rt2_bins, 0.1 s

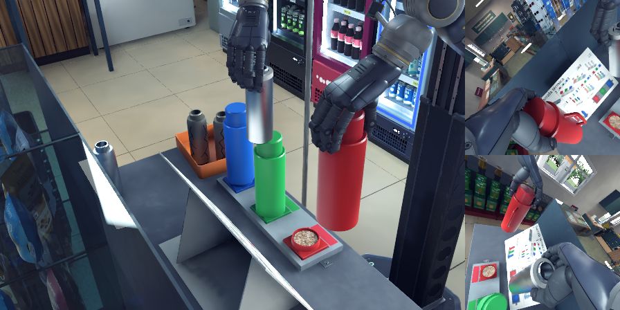R 517 8 426, 1 0 -100, 61 79 0, 50, tips 15 14 124, 22 80 125, 4 78 125, -12 73 122, -28 75 109. L 506 273 424, 0 -1 -100, -98 18 0, 68, tips 15 -5 125, 21 -89 126, 4 -88 125, -12 -82 121, -28 -84 109. Base. Camera 955 801 844, -35 -75 -55, -89 45 -6

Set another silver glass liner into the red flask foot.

0 118 144 133 127 128 133 161 128 128 128 128 128 128 128 128 128 128 128 128 128 128 128 128 128 128 128 128 128 112 128 128 128 128 128 128 128 128 128 128 128 128 128 128 128 128 128 128
